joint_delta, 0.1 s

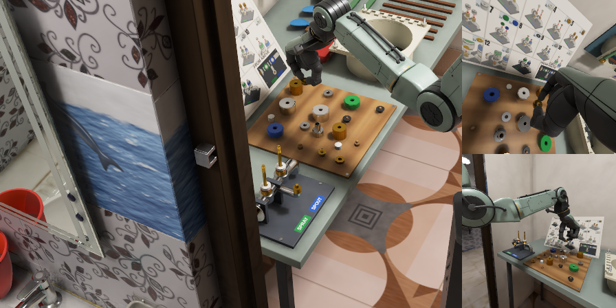R joints -48 19 90 -4 -81 7, 472 450 109, -10 -9 -99, 75 65 -14, 6, tips 22 37 129, 24 72 130, 8 52 81, -13 50 72. Torso joints 789. Camera -1084 283 1347, 71 18 -68, 15 -98 -10

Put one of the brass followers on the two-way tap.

R466483578511434483494t500503499i500497499m500500500r500499501
